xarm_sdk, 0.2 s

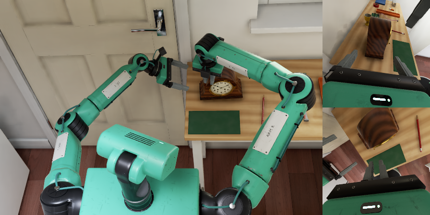R 669 -183 179, 8 0 -100, -31 -95 -2, 16. L 745 -84 110, 5 -87 -50, -100 -5 -1, 106. Camera -457 -212 1540, 59 12 -80, 6 -99 -11
right.set_servo_cartesian([668.8, -183.3, 178.6, -178.6, -4.6, -18.2])
right.set_gripper_position(121)
left.set_servo_cartesian([744.6, -84.1, 110.2, -179.3, -60.2, -87.8])
left.set_gripper_position(819)

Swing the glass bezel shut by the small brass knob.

finish()
